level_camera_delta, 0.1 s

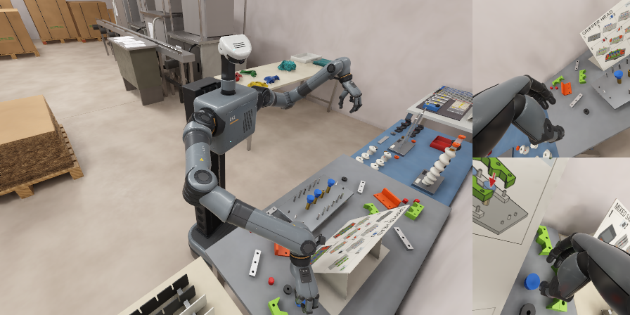R 241 803 301, -1 100 1, 15 1 -99, 36, tips 17 21 123, 26 74 124, 6 74 123, -13 40 65. L 598 491 1088, 0 100 0, -66 0 75, 44, tips 17 -17 124, 26 -77 125, 6 -77 125, -13 -40 67. Base. Camera 898, 1 61 79, 100 -2 0

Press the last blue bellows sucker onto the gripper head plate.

R501524499500500499511t500494501i500505500m500504501r500500501 L500500500500500500501t500500500i500499500m500500500r500500500 B500500500
